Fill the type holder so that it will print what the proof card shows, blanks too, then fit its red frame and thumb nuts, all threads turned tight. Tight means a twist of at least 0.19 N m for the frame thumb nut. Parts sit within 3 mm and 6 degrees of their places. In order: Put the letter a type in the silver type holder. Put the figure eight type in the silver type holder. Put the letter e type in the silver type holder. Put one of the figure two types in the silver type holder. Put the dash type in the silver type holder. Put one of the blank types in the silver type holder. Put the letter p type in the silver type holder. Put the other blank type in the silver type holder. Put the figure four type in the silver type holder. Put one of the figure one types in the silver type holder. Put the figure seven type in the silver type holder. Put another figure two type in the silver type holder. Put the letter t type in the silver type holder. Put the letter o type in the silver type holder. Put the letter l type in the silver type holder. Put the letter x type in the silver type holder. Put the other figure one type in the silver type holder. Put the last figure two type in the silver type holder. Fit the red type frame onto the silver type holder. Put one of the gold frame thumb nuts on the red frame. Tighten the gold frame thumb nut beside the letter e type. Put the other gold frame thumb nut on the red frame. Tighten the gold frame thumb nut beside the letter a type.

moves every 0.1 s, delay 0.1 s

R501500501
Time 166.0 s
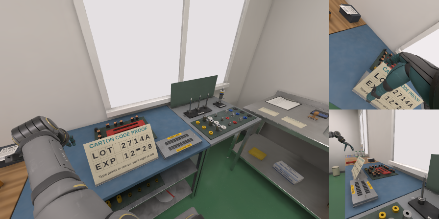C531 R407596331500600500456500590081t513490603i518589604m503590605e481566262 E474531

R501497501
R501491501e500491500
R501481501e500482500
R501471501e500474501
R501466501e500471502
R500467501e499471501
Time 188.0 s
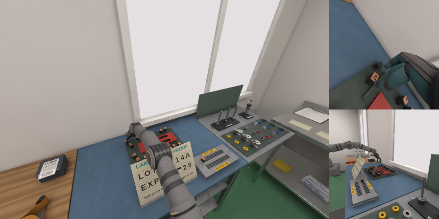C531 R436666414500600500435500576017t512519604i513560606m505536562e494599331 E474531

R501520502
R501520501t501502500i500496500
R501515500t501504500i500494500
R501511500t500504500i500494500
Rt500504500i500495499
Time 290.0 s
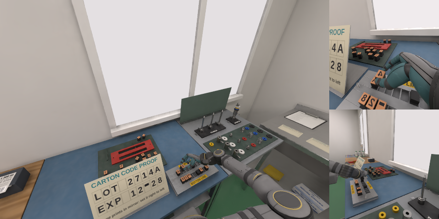C531 R527663361431564465453498588009t512524604i513553605m505538553e584602286 E474531

hold
R499508501
R499516501499500499500
R499521501
R499519500
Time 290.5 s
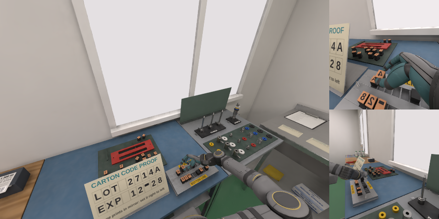C531 R527665361431564465453498588009t512524604i513553605m505538553e584603286 E474531

R500513499
R500508498
R500504499497500498500
R499502502494499497500
R498502504492499497500
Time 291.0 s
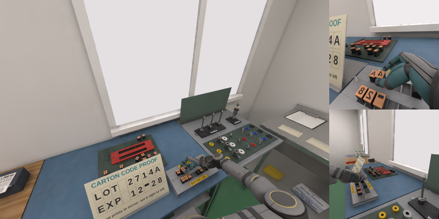C531 R527670361432564464453500588009t512524604i513553605m505538553e584606287 E474531

R499502506492499497500
R500501505
R501501504497500497500
R499501501501500494500
R497503499504500491500
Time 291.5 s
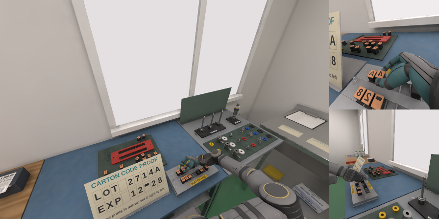C531 R527670362435563458452508587009t512524604i513553605m505538553e582603292 E474531

R495504498505500490500
R495505498504500491500
hold
R497504499
R498504499
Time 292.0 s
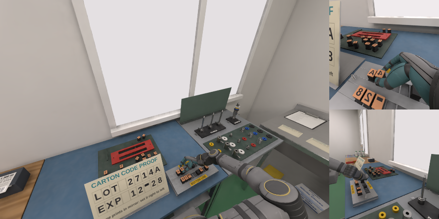C531 R526671362442571461453509588009t514524604i513553605m505538553e581598292 E474531

hold
hold
R499495499
R499486499
R499478499
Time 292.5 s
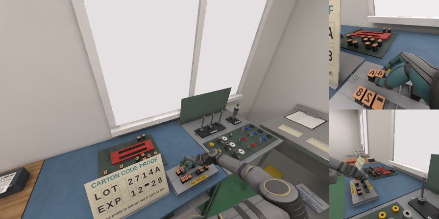C531 R526671362442572461453509588009t514524604i513553605m505538553e581598292 E474531

R499474500
R499479500
R499488501500500500500
R499495500
hold
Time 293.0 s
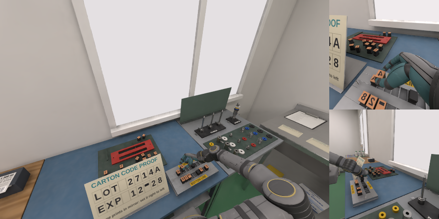C531 R526663361442572461453509588009t512524604i513553605m505538553e580593289 E474531

hold
hold
R501500501503501506500
R502500500506502512500
R503501500509503517500
R503501499509503518500t502515495i502486495e515543481
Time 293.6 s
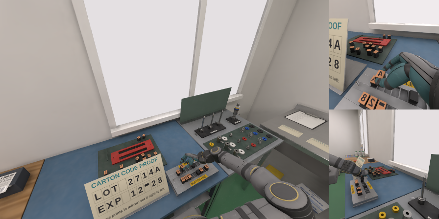C531 R526663361437569464454503588009t512524604i513553605m505538553e581595288 E474531

R502501500507502514500
hold
hold
hold
hold
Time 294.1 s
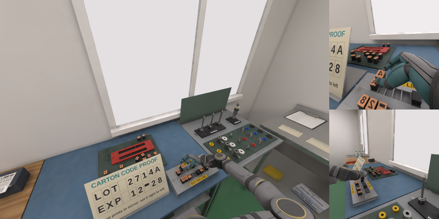C531 R526663362427562471456490589009t513524604i513553605m505538553e585606283 E474531

R500509499504500503500
R501518498507501507500
R501522498507501507500
R501520498
R501514498
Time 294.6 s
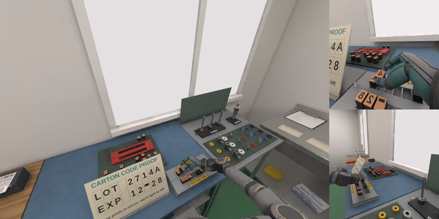C531 R527668361423559475457482589009t513524604i513553605m505538553e586613281 E474531

R501508498500500500500
R500504499497500498500
R499503501494500497500
R498503503492499497500
R499503505491499497500
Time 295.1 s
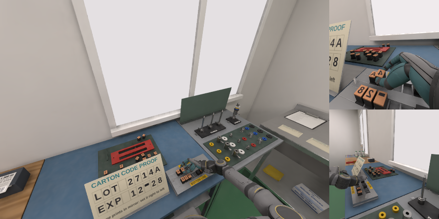C531 R527670361424559474457484589008t513525603i513554605m505538553e586615281 E474531

R501502505
R502502504497500497500
R500503501501500493500
R497504499504500490500t500512496
R495505497505500489500
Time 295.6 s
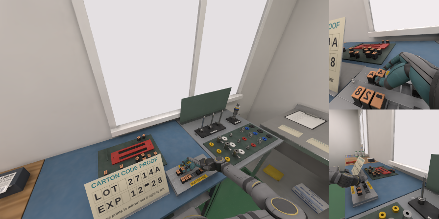C531 R527671362426561470456491589008t515526603i512555605m505538553e585612285 E474531

R496506497504500491500
R498506498503500494500t497511497i503483495
hold
R499501500
hold
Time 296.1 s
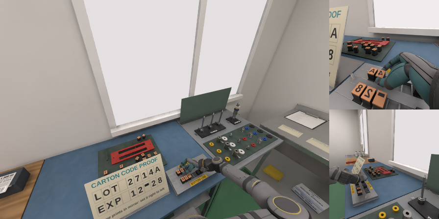C531 R526673361433569473456491589008t513525603i513554605m505538553e585608284 E474531

hold
Rt501510497i502488496
R499499500t500503499i500496499
Rt500499500i500501500
R500497500t500498500i500501500
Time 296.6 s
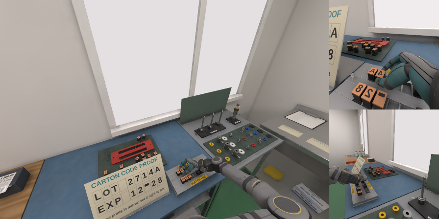C531 R526673361433569473456491589009t513524604i513555605m505538553e585608284 E474531

R500488500t500498500i500502500
R498478501500500499500t500498500i500502500
R492471505500502496500t500497500i500503500
R483468511500504490500t500498500m500500502
R469469519500508483500t500498501m500500505
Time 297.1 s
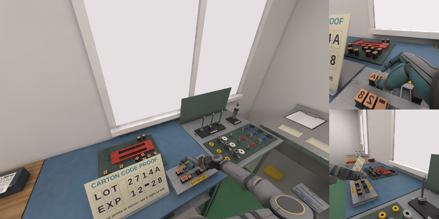C531 R525667362434570474456492589014t512521604i513558606m505538553e584604283 E474531

R456470527499511476500t500498501i500501500m500498506
R445469532498514471500m500499506
R439468535496516468500m500500505
R439470532496517468500
R442472528497517469500m500500502e381433523
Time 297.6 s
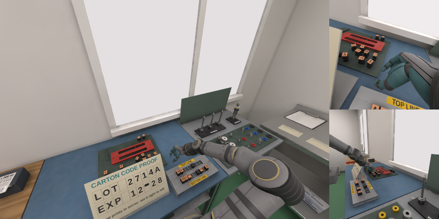C531 R509656372457588478470509595017t512519605i513560606m505536561e568576295 E474531

R444476523498517471500e392456512
R445480517499518473500e410476508
R442488510499520474500e425491510
R437499501499523474500
R431511492500526473500
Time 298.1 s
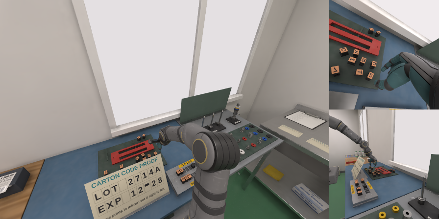C531 R489650379488597479498520598017t512519605i513560606m505536562e529558302 E474531

R427523482501527473500
R426532473502527473500
R432536467502524475500
R440537464502521479500
R454531468501517484500
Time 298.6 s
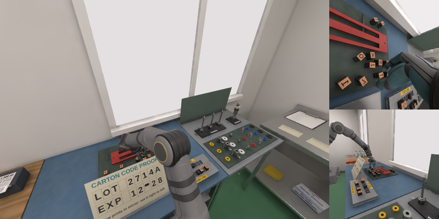C531 R463659372514597478537515592017t512519605i513560606m505536562e504567313 E474531

R468523475500512489500
R482514485500507493500
hold
hold
hold
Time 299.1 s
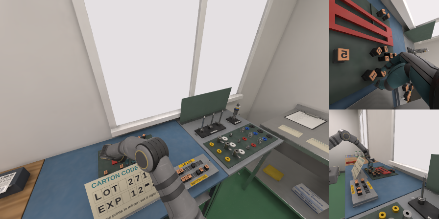C531 R453666364524594477551508586017t512519605i513560606m505536562e489579317 E474531

hold
hold
hold
hold
R502499500
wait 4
R501508501500501500500e500505505
R501515501
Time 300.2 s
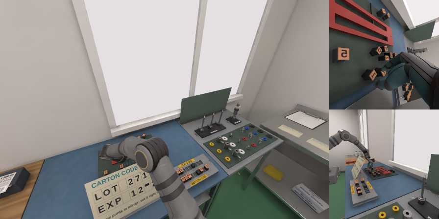C531 R453667364524594477551508586017t512519605i513560606m505536562e489579317 E474531

R501521501
R500520500t501504500i500496500
R500516500t501506500i500494500
R500511500
Rt500505500i500495500
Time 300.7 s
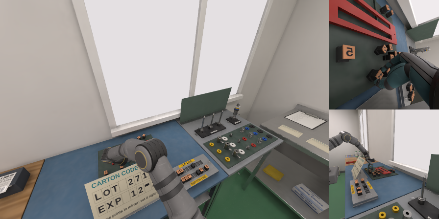C531 R453673364524594476551508585013t513521605i513557606m505536562e488582319 E474531

Rt500504499i500495499
Rt500510497i501489497m500500498
Rt501516495i502484494m500500497
hold
Rt502517495i503483494m500500497
R501499500m500500497
R501494500
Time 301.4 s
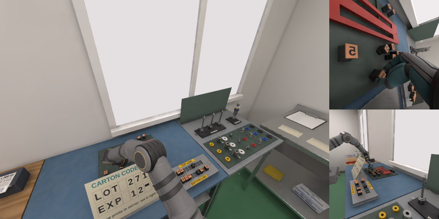C531 R453675364524594476551508585008t513524604i513553605m506536558e487583319 E474531

R501487500
R501476500m500500497
R502468501
R510465505499498501500
R521467511498495502500
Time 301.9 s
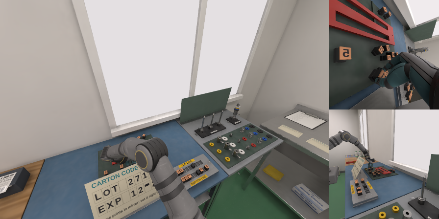C531 R454668364524594477551508585008t513524605i513553605m506536555e489580318 E474531

R538471520497491504500m500501499
R553474528496487505500e544470494
R566475532495483506500
R575474533494480506500
R582474528494478506500
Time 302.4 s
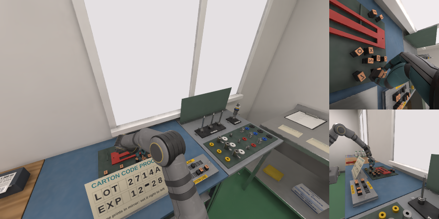C531 R470657372522594475538515591009t513524605i513553605m506537553e501570315 E474531

R586476522495476506500
R589482511496473506500
R589490500498471505500
R586504485499467504500
R581517473501465502500
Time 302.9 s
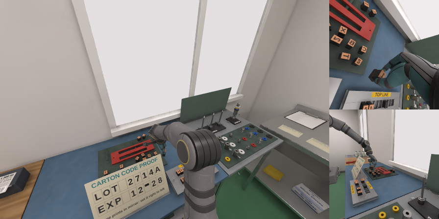C531 R502650378522595477504523597009t513524605i513553605m506537553e520559304 E474531

R571529465502465502500
R560535464503468501500
R546532471503475501500
R533525479502482500500
R520515488501489500500
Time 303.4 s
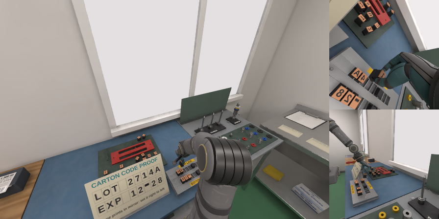C531 R526661366526596490464520591009t513524605i513553605m506537553e529555293 E474531

hold
hold
hold
hold
hold
R499508500501499501500
